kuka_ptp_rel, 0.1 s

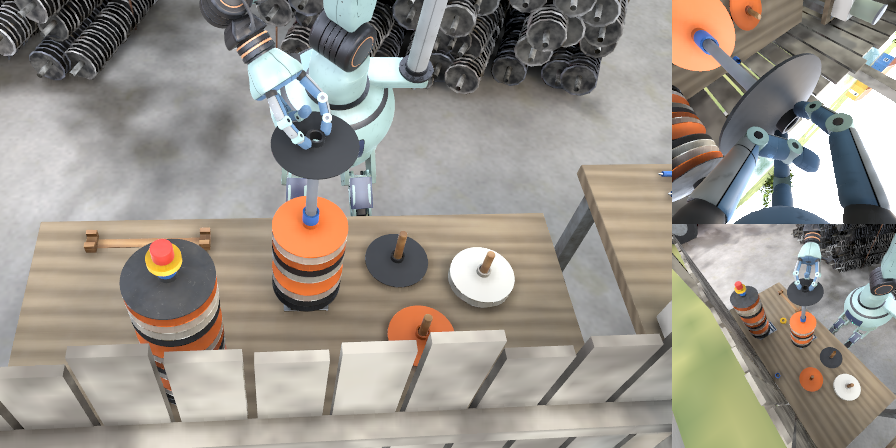R joints 43 -5 100 -119 -79 83, 435 -105 514, 59 53 -61, 46 40 79, 33, tips 0 28 102, 22 9 150, -21 7 149. Torso joints 193. Base. Camera 1224 -177 1335, -59 10 -80, 7 99 7

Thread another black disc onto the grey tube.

PTP_REL {A1 0.00, A2 0.24, A3 0.54, A4 0.13, A5 0.37, A6 -0.68}
GRIP(18.7)
